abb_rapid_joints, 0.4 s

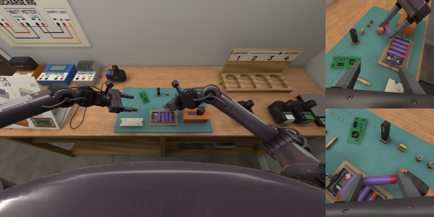R joints 34 38 -50 108 -54 -42 -104, 511 -41 966, 46 38 -80, 64 -76 1, 64. L joints 73 75 -96 113 -27 16 -122, 472 153 1021, 27 -74 -61, -94 -34 0, 73. Torso joints 832. Base. Head 0 58. Camera 124 1 1528, 53 0 -85, 0 -100 0
T_ROB_R: MoveAbsJ [34.3,37.7,-50.5,107.9,-53.7,-41.8,-104.0], vmax, fine, tool0;
T_ROB_R: g_MoveTo 64.0;
T_ROB_L: MoveAbsJ [72.7,74.7,-96.2,113.4,-26.9,16.2,-122.0], vmax, fine, tool0;
T_ROB_L: g_MoveTo 73.0;
Set_torso [832.0];
Set_base [0.0,0.0,0.0];
Set_head [-0.2,58.0];

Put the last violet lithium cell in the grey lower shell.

T_ROB_R: MoveAbsJ [38.6,35.4,-52.7,104.9,-60.4,-31.6,-113.2], vmax, fine, tool0;
T_ROB_R: g_MoveTo 58.1;
Set_base [0.1,-0.1,0.0];
Set_head [-0.3,57.9];
